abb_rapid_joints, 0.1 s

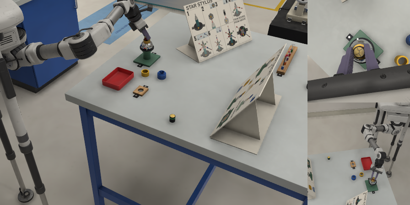R joints 68 107 -83 92 -93 76 47, 838 -210 142, 45 -15 -88, -33 -94 -1, 24. Torso joints 581. Base. Camera -259 -1387 978, 55 56 -62, 72 -70 1
MoveAbsJ [67.5,106.9,-83.0,91.9,-92.9,76.3,47.1], vmax, fine, tool0;
g_MoveTo 23.6;
Set_torso [581.0];
Set_base [0.0,0.0,0.0];

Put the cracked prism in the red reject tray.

MoveAbsJ [67.8,108.3,-81.5,91.3,-91.3,77.6,46.6], vmax, fine, tool0;
g_MoveTo 0.0;
